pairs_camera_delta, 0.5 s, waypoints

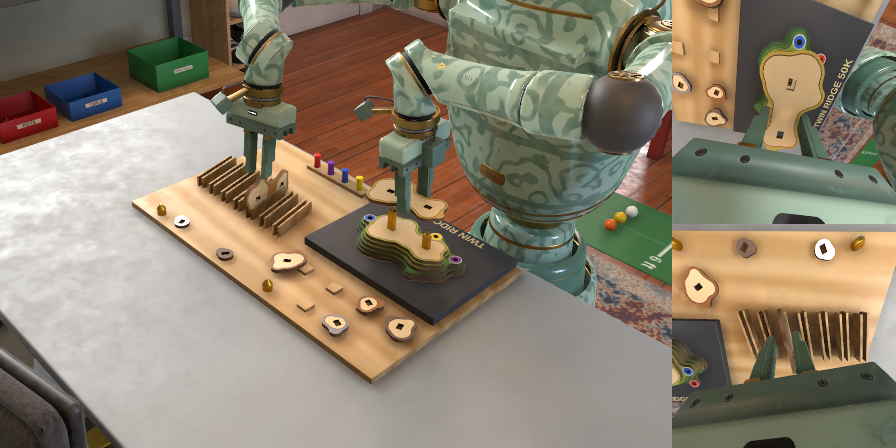R -133 -97 1302, -9 88 47, -85 -32 42, 22. L 120 -39 1166, 4 81 58, 69 -44 57, 39. Base. Camera 755, 3 -83 -56

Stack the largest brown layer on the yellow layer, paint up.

R: position x=+0 y=+3 z=+2 rotation rx=-0.1 ry=+0.0 rz=+0.1 | L: position x=+2 y=+14 z=+7 rotation rx=-1.0 ry=+1.7 rz=+1.1 grip=-10 | base forward=+0 left=+0 turn_left=+0.0
